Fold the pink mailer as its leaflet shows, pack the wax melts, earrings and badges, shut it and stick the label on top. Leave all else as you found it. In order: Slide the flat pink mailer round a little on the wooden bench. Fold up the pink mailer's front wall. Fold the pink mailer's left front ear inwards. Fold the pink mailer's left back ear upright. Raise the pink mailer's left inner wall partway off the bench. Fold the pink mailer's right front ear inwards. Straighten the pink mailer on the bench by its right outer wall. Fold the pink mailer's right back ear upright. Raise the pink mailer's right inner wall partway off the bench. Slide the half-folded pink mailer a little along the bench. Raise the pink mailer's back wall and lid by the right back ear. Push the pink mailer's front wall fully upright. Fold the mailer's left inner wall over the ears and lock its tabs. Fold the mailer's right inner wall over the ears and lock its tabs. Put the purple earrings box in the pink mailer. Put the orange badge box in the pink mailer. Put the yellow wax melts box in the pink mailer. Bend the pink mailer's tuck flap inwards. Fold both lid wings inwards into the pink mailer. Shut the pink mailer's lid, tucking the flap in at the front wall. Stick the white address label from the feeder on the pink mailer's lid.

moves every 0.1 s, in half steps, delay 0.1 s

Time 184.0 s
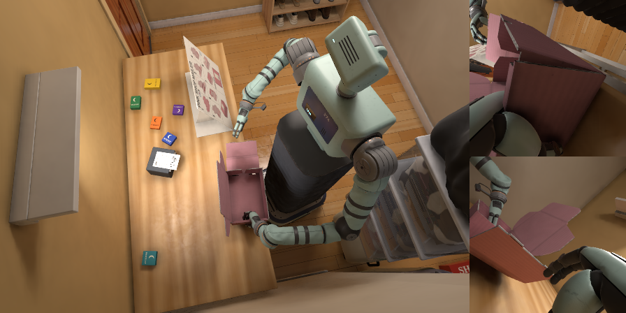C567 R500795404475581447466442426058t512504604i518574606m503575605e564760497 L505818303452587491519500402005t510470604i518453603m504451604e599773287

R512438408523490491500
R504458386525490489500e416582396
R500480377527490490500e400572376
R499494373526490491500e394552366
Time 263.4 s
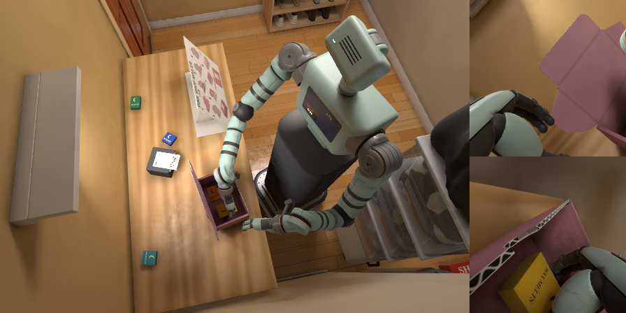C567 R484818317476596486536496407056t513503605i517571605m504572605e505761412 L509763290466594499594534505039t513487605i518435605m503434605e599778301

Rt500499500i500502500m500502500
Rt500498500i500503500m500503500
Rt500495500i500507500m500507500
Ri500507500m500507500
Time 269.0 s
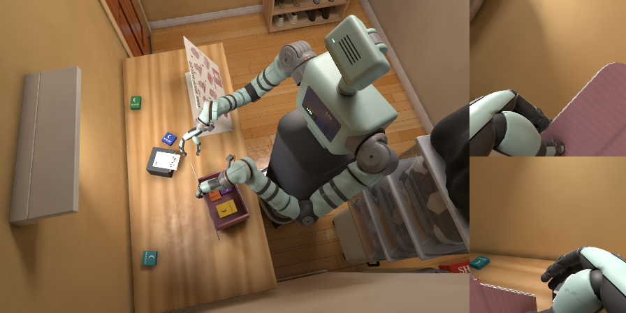C567 R449769367502570428400500498039t513513604i517565605m503566605e516775446 L464752319462592485586540532001t513470605i518455606m503456606e559754300

Lt502481491i499512494m501504496
Lt502481492
Li498512495m500505498
hold
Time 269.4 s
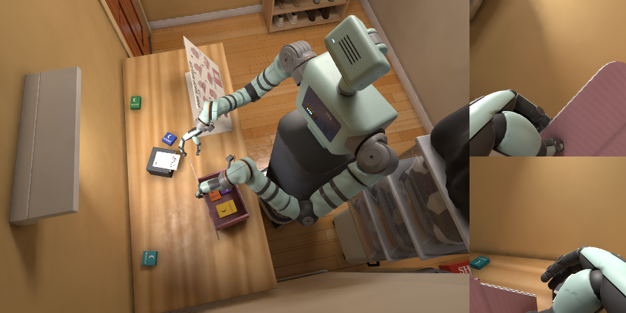C567 R448769367502570428400500498039t513513604i517565605m503566605e516775446 L464752319463592485586540533000t513467604i520457605m504456604e559754300

hold
Lm501505497
hold
hold
hold
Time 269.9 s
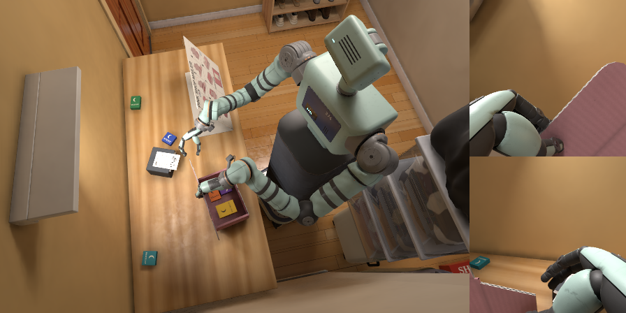C567 R449769367502570428400500498039t513513604i517565605m503566605e516775446 L464752319463592485586540532000t513468604i517457605m504456605e559754300

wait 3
L504494501
R502496499
hold
hold
L512500503494500515500
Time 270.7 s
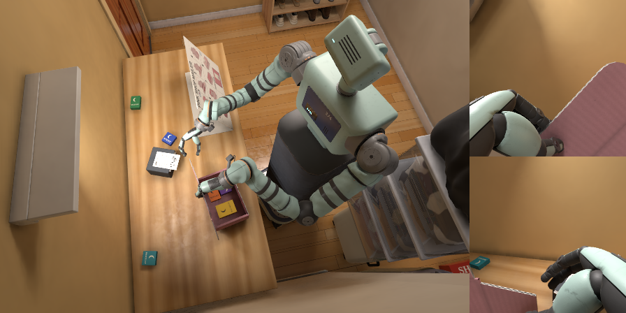C567 R448769367502570428400500498039t513513604i517565605m503566605e516775446 L464752319463592485586540532000t513468604i517457605m504456605e558754300

L521504506489500530500
L527506508488500534500
L529508508489500532500
L528512510489500530500
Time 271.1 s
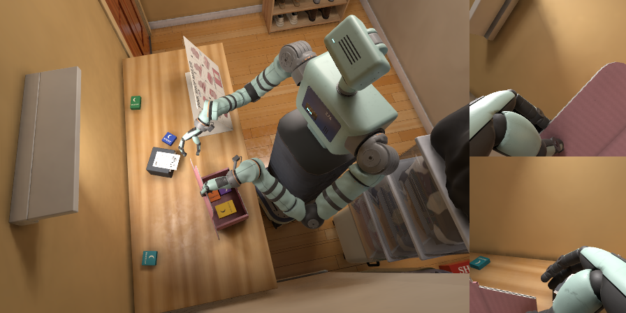C567 R449769367502570428400500498039t513513604i517565605m503566605e516775446 L468753321443579478574561528000t513468604i517457605m504456605e567761297

L529514508487500530500e541522487
L527520508487500532500e543522488
L525528507488500534500e543524494
L523534507488500534500
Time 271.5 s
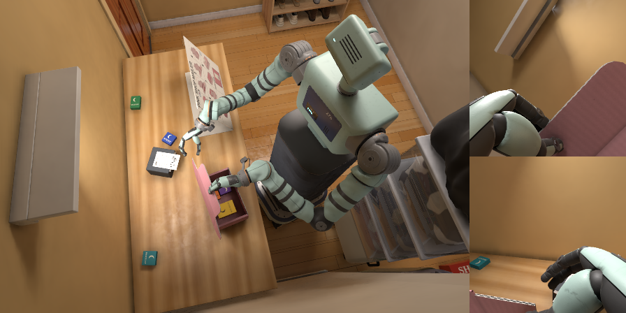C567 R449769367502569428400500498039t513513604i517565605m503566605e516775446 L474755323426561472557580522000t513466603i517456606m504455605e576766295

L517540505486500533500
L512544501486500533500t503486494i499515493m500507497
L508546500487500532500
L502548499487500530500
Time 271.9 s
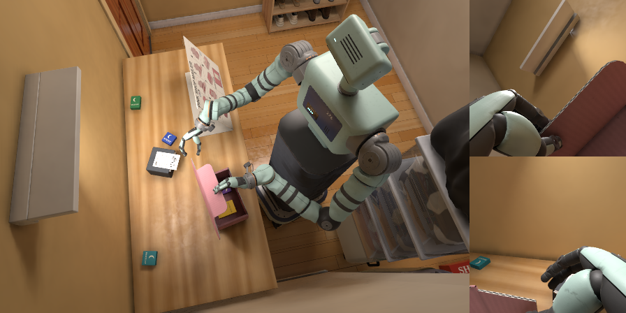C567 R449769367502570428400500498039t513513604i517565605m503566605e516775446 L477762324413536467534593513000t513465603i516455606m504455605e583771297

L501542498491500524500t502489496i500512495m500506497
R502496499 L502522499496500513500t501495498i500503499m500501499
L504502499t500498499i501499500m500499500
L506490500502504492500t500499499i500498500m500498500
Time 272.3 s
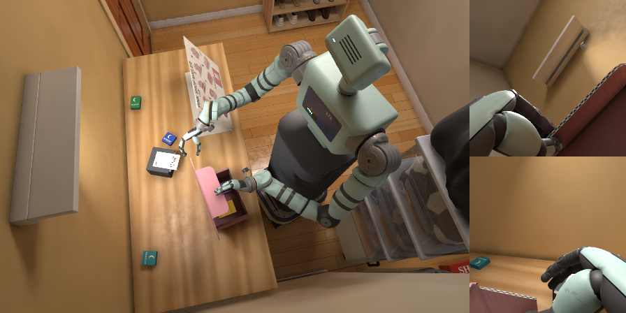C567 R449769367502570428400500498039t513513604i517565605m503566605e516775446 L477767324409524466523597508001t513467604i516454606m504454605e584772300

L509486498504508485500t500500499i500498500m500498500e506486471
L509484498505510483500t500502500i500498500m500498500
L511480499506512481500m500498500
L524466505507516475500t500509501i500490499m500492500
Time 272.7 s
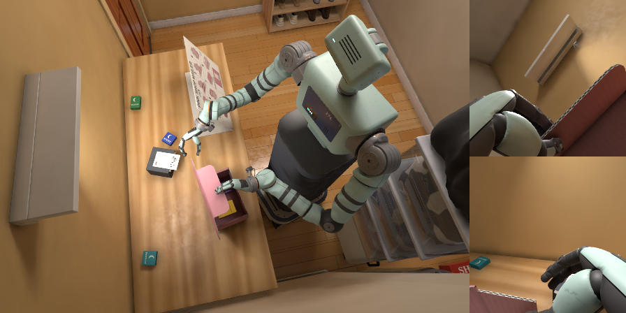C567 R449769367502570428400500498039t513513604i517565605m503566605e516775446 L479764325411537474535593510005t513468603i517450606m504450605e586769293

L540456507510518467500t500515501i500485498m500486499
L550476492512512453500t500514501i501483497m500487500e522464446
L554504472512504443500i501493499m500493500e520458445
L554518464514502439500i501499501m499498500e516458451
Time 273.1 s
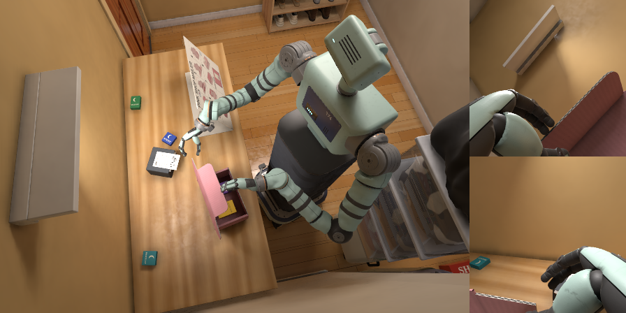C567 R449768367502570428400500498039t513513604i517565605m503566605e516775446 L489761323427566485565575513035t513483605i517434604m504435605e591762282

L550520458515500440500t500503500e513458456
L534516441531496459500t500503500i500500501m499499500e529462458
L516508423547490480500e547464462
L511504414553486490500t500502500e554466466
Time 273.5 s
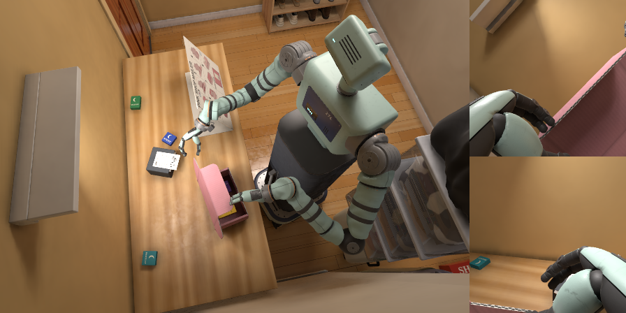C567 R449769367502570428400500498039t513513604i517565605m503566605e516775446 L497765311450587502584547528039t513486605i518435606m503433605e598753272

L509504411555484491500e551464469
L500506415555484491500m500501500e537464473
L489504418552484492500e519466478
L467504428552484492500e493474488
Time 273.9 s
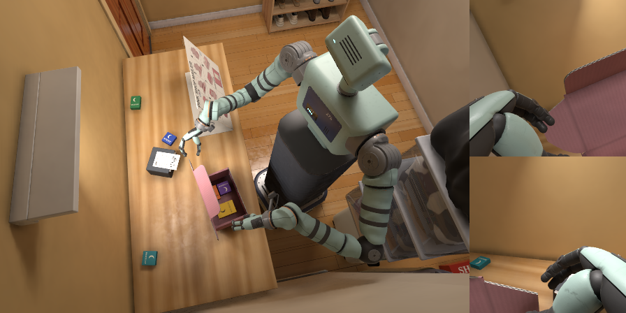C567 R449768366502570428400500498039t513513604i517565605m503566605e516775446 L498766294454584529582527551040t513487605i518435606m503434605e605747267

L447506439552484494500e466482494
L435506450541486495500
L436508461528492496500
L462502481515496498500
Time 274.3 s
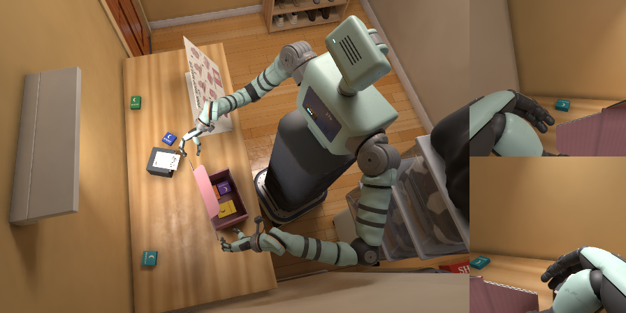C567 R449769366502570428400500498039t513513604i517565605m503566605e516775446 L484768280453570553576501565039t513487605i517435606m503434605e596742266

L490500497
hold
hold
hold
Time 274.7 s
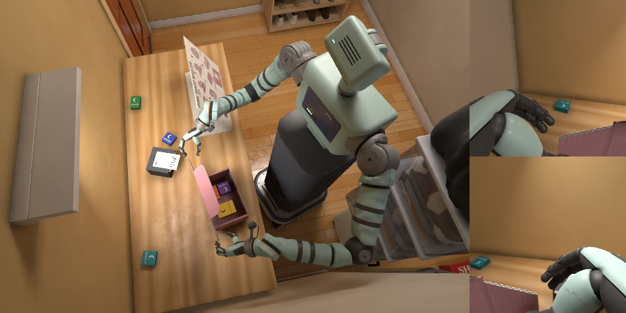C567 R449768366501570428400500498039t513513604i517565605m503566605e516775446 L483768280453569554576500565039t513487605i517435606m503434605e595742266

L499498504
R498508491t500505500i500495500m500495500 L493504508t500495500i500506500m500505500
R497526474 L485518514
R497536462500502500500t500505500i500495500 L477526520t500495500i500505500m500505500
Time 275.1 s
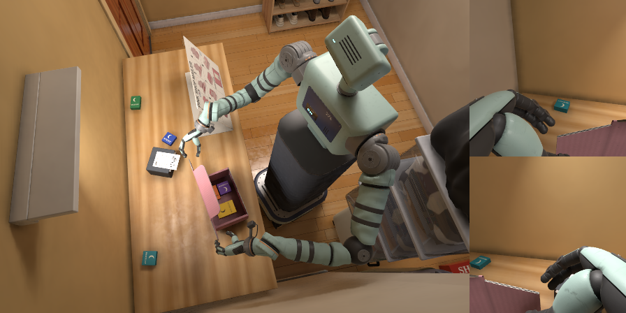C567 R448771364502570428400500498033t513516604i517562605m503562605e517776444 L481770281453569554576500565033t513484605i517439606m503438605e593743267

R496540455t500502500i500499500m500500501 L475528522m500501500
R497530466t500507499i500496499m500498500 L477528522t501491498i500507498m500503499
R500512487t500503500i500496500m500495500 L477528522t500499500i500502500m500501500
Rt500504500i500496500 L482518518i500499500
